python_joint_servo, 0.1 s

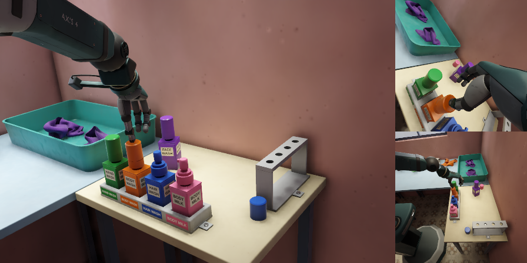R joints -25 8 106 30 0, 536 243 972, 0 0 -100, 90 43 0, 45, tips 15 17 124, 24 76 125, 6 77 126. Torso joints 470. Base. Camera 7 -395 1269, 71 61 -35, 63 -78 -7
arm.servo_j([-0.444, 0.132, 1.845, 0.521, 0.003])
arm.gripper.move(0.045)
arm.move_thumb(0.015, 0.017, 0.124)
arm.move_index(0.024, 0.076, 0.125)
arm.move_middle(0.006, 0.077, 0.126)
torso.move(0.470)
base.move(0.000, 0.000, 0.000)

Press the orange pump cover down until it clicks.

arm.servo_j([-0.443, 0.148, 1.873, 0.478, 0.001])
arm.gripper.move(0.044)
arm.move_index(0.024, 0.077, 0.125)
arm.move_middle(0.006, 0.076, 0.125)
torso.move(0.469)
